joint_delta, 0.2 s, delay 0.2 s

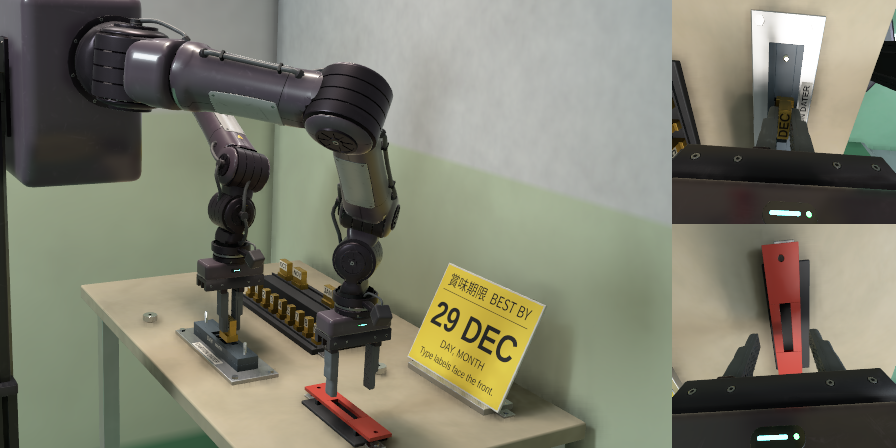R joints 85 53 -125 101 -52 -10 -134, 407 -277 914, 0 1 -100, -100 1 0, 58. L joints 80 15 -119 103 -60 -16 85, 339 32 919, 0 -1 -100, -100 2 0, 12. Torso joints 901. Base. Camera -331 -1431 1513, 50 83 -24, 86 -51 5

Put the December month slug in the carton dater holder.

R499500500499501500500500 L499494488488509502500488 B500500500
